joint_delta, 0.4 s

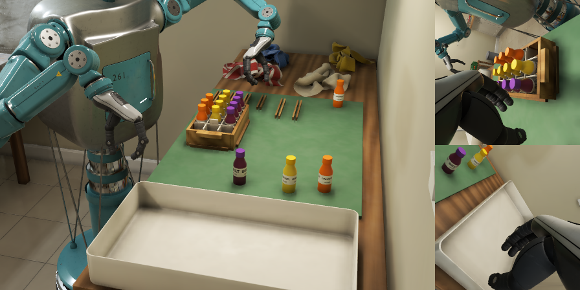R joints 43 60 -13 132 55 -95 17, 463 -327 1001, 9 -24 -97, 94 35 0, 42, tips 15 18 124, 21 75 126, 4 75 126. L joints 36 106 -44 114 146 -54 -125, 379 376 951, 45 -14 -88, 26 97 -2, 42, tips 15 -18 124, 21 -76 126, 4 -76 126. Torso joints 261. Base. Camera 1270 -1045 1560, -53 71 -46, 80 60 0

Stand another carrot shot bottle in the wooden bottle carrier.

R499500499500499500500501t500500500i500500500m500500500 L474485520386508553562499t500500500i500500500m500500500 B500500500
